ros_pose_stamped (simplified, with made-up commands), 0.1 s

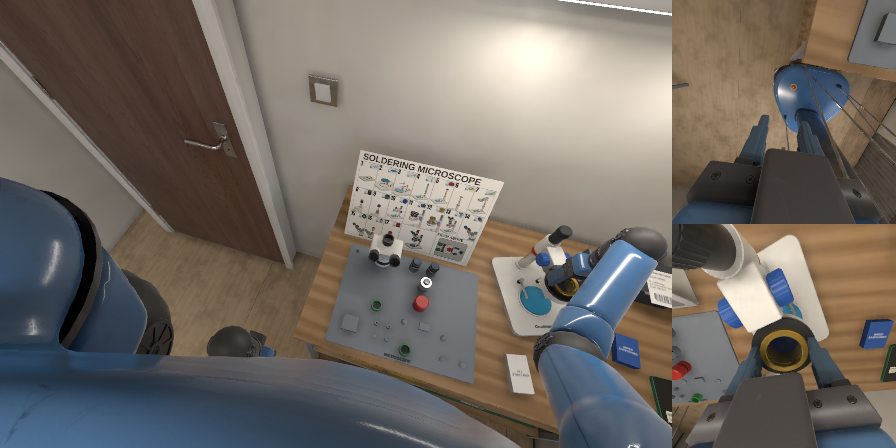R 547 -478 171, 1 1 -100, 7 -100 0, 65. L 137 223 148, 5 0 -100, 0 -100 0, 42. Base. Camera 95 21 942, 49 15 -86, 30 -95 0
right_pose: {position: {x: 0.5473, y: -0.4783, z: 0.1708}, orientation: {x: -0.999, y: -0.033, z: -0.004, w: 0.002}}
right_gripper: {position: 0.0654}
left_pose: {position: {x: 0.1373, y: 0.2232, z: 0.1476}, orientation: {x: -1.000, y: 0.002, z: -0.026, w: 0.000}}
left_gripper: {position: 0.0421}
base: {forward: 0.0000, left: 0.0000, turn_left: 0.000}

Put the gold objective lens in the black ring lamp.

right_pose: {position: {x: 0.5474, y: -0.4783, z: 0.1696}, orientation: {x: -0.999, y: -0.033, z: -0.005, w: 0.004}}
right_gripper: {position: 0.0766}
left_pose: {position: {x: 0.1374, y: 0.2231, z: 0.1477}, orientation: {x: -1.000, y: 0.003, z: -0.027, w: 0.001}}
base: {forward: 0.0000, left: 0.0001, turn_left: 0.000}
